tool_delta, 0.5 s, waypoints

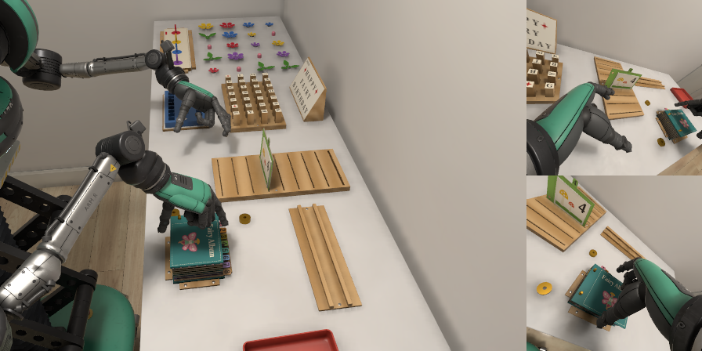R -120 642 659, 0 100 0, 99 0 17, 72, tips 15 -12 123, 15 105 124, 6 44 74, -10 40 66, -22 39 59. L -134 632 973, 7 48 -87, -98 -12 -14, 96, tips 15 12 123, 24 -106 124, 6 -103 125, -10 -41 66, -22 -40 59. Base. Camera 719, 1 62 78, 100 -2 0

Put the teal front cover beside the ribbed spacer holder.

R509500516499499502499t500500500i500500500m500500500r500500500l501500500 Lt500500500i500500500m500497500r500500500l500500500 B500500500
